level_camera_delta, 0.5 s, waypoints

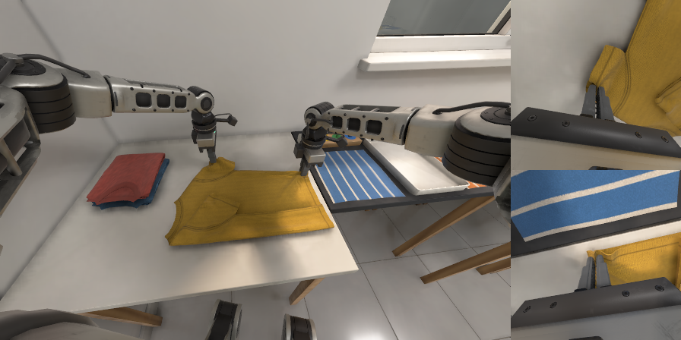R 167 420 419, 0 100 2, 12 2 -99, 5. L -151 396 461, 0 100 1, 12 1 -99, 4. Base. Camera 439, 0 70 71, 100 0 0

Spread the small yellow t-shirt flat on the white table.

R500490499505500501501 L502466480499500500502 B500500500
